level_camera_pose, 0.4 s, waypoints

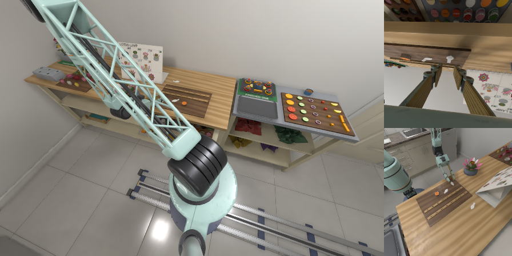R -262 685 775, 42 43 80, -89 1 46, 40. Base. Camera 745, 0 81 58, 100 0 0
R435671444542543580411501546040 B500500500

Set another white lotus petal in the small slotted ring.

R435678445544543579413501548040
